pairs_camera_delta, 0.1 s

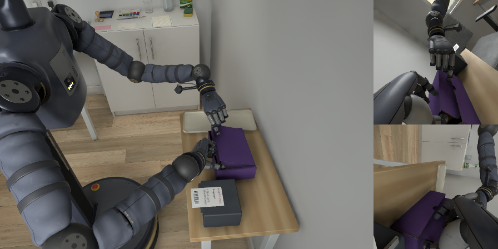R 102 117 855, 78 25 57, -36 -57 74, 30, tips 15 15 124, 15 78 125, 7 43 73, -10 41 64, -22 40 58. L 108 18 928, 32 89 32, -4 -33 94, 25, tips 16 -19 125, 14 -75 125, 7 -44 73, -10 -41 65, -21 -40 58. Base. Camera 755, -4 -73 -68

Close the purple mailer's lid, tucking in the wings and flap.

R: position x=-8 y=-1 z=-7 rotation rx=+0.0 ry=+0.1 rz=+0.0 grip=-2 thumb thumb_x=-1 thumb_y=+1 thumb_z=+0 index index_x=+0 index_y=-2 index_z=+0 middle middle_x=+0 middle_y=+0 middle_z=+0 ring ring_x=+0 ring_y=+0 ring_z=+0 little little_x=+0 little_y=+0 little_z=-1 | L: position x=+0 y=-1 z=+2 rotation rx=+1.6 ry=-0.1 rz=+0.0 grip=-1 thumb thumb_x=-1 thumb_y=+0 thumb_z=-1 index index_x=+1 index_y=+1 index_z=+0 middle middle_x=+0 middle_y=+0 middle_z=-1 ring ring_x=+0 ring_y=+0 ring_z=+0 little little_x=+0 little_y=+1 little_z=+1 | base forward=+0 left=+0 turn_left=+0.0
